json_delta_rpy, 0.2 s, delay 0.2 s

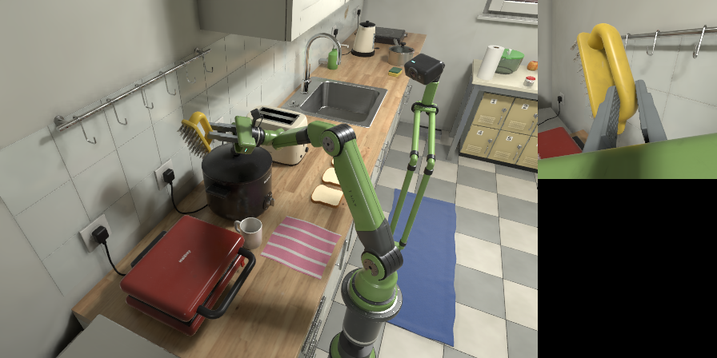R 552 -61 1297, 68 66 32, 54 -75 38, 23. Camera 17 647 1797, 34 -71 -62, -90 -43 0

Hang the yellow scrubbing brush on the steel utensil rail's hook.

{"arm": {"position": {"x": 31.0, "y": -18.4, "z": 6.5}, "rotation": {"roll": 3.3, "pitch": 0.3, "yaw": -1.7}, "grip": 0.00}}
